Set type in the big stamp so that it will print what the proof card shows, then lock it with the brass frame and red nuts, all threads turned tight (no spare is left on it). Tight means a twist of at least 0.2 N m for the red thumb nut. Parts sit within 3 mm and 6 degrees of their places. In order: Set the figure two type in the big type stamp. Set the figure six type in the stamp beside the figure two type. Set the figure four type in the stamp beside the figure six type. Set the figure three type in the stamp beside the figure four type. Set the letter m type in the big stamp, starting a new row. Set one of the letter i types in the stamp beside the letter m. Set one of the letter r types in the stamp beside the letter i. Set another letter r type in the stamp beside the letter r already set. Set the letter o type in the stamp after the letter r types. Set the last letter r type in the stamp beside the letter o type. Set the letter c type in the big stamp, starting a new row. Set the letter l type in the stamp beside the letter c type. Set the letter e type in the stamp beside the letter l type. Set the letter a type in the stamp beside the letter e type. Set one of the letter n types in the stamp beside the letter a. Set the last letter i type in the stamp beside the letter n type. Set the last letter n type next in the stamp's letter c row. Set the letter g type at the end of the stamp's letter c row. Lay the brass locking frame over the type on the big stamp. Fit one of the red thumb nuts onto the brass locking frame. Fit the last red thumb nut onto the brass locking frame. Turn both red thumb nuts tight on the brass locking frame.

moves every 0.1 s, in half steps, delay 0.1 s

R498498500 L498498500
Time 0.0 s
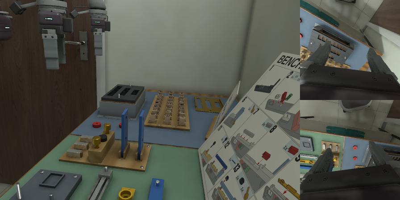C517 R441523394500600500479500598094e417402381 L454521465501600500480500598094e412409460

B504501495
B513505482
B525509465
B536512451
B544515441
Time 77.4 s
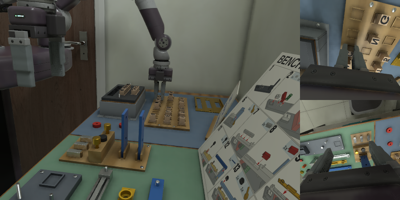C517 R451524354500600500514500599094e407415367 L518565464501600500599499486016e477452464

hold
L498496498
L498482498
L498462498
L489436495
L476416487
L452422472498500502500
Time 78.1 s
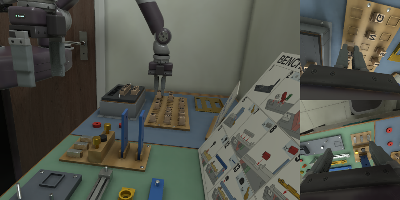C517 R452524354500600500514500599094e407415367 L517555464501600500599499486016e470442463

L430440459
L417464451497500505500
L408482446495500507500
L406494446495500507500
L406498446495500507500
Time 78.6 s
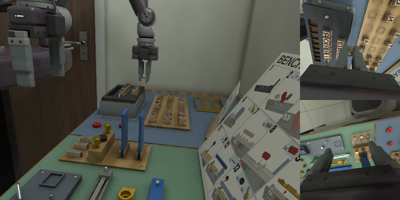C517 R451524354500600500514500599094e407415367 L496544451499600498599501487016e455430457

L406498444
L408500448497500505500
L423508456495500505500
L447514469
L469524482
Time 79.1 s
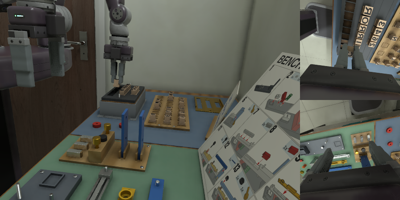C517 R451524354500600500514500599094e407415367 L474545438496600494599503486016e446426451

L487530494
L496520499
hold
hold
hold
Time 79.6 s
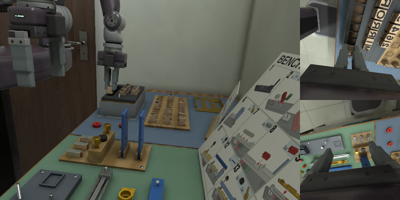C517 R451524354500600500514500599094e407415367 L471550436495600494599504486016e448429450

L500502498500502502500
L500506498
L500508498
L500506500
L502504502
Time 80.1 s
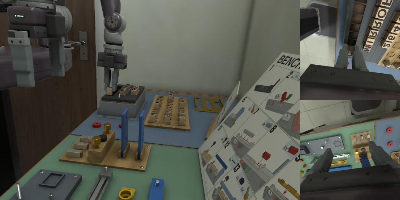C517 R451524354500600500514500599094e407415367 L471551436494600494599505485016e450430449

L505502503
L503506504503500495500
L498508502507500493500
L498510502509500493500
L496510501507500493500
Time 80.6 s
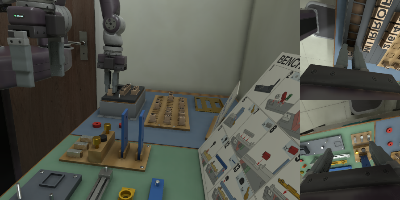C517 R451524353500600500514500599094e407415367 L472553436498600498599502486016e451431447

hold
hold
L498502500500500500500
hold
hold
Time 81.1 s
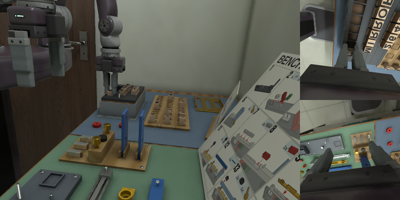C517 R451524354500600500514500599094e407415367 L471554436501600500599499486016e450431446

L498502500500500500510
L498502500500500500508
hold
L500498502
L500494502
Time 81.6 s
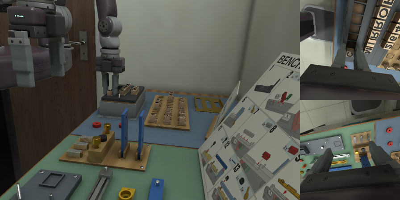C517 R451524354500600500514500599094e407415367 L471554436501600500599499486024e450431445

L500482500
L504470497
L531468492
L562474483
L586484476
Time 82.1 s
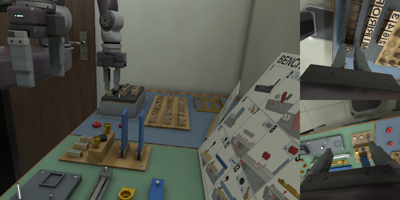C517 R451524354500600500514500599094e407415367 L476548434501600500599499486024e449428447

L595496473
L595504473
L593510475
L592522475
L588532476
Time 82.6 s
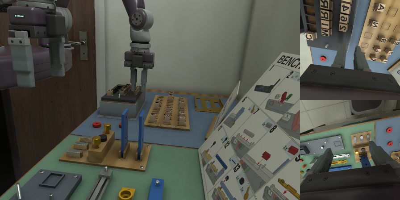C517 R451524354500600500514500599094e407415367 L502548427500600500599500486024e464439443

L588538476
L580538477
L560530482
L539520489
L518508496
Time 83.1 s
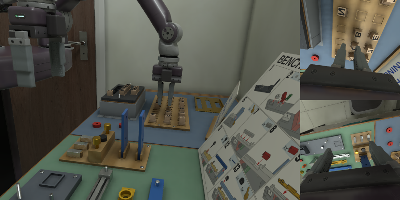C517 R452524354500600500514500599094e407415368 L523558421500600500599500486024e475454439

L502502500
hold
hold
L500510502
L500522502
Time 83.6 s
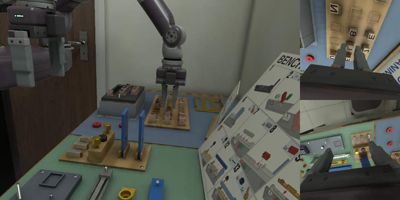C517 R451524354500600500514500599094e407415367 L524559421501600500599499486024e476455439

L498526502
L496526501
L498516500
L498508500
hold
